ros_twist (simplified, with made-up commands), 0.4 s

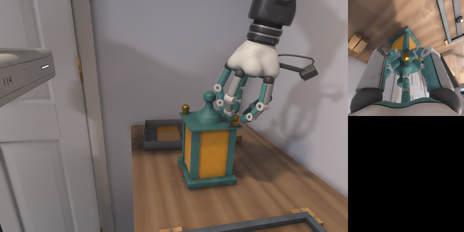R 597 -37 187, -15 15 -98, -99 0 15, 32, tips 0 -24 146, 23 -7 146, 14 19 147, -14 20 147, -23 -8 147. Base. Camera 369 -463 342, 19 92 -34, 98 -19 1

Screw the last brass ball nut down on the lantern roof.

twist: {linear: {x: 0.011, y: -0.011, z: 0.097}, angular: {x: 0.00, y: 0.00, z: 0.01}}
gripper: {position: 0.033}
thumb: {thumb_x: 0.000, thumb_y: 0.000, thumb_z: 0.000}
index: {index_x: 0.000, index_y: 0.000, index_z: 0.000}
middle: {middle_x: 0.000, middle_y: 0.000, middle_z: 0.000}
ring: {ring_x: 0.000, ring_y: 0.000, ring_z: 0.000}
little: {little_x: 0.000, little_y: 0.000, little_z: 0.000}
cmd_vel: {linear: {x: 0.000, y: 0.000}, angular: {z: 0.000}}
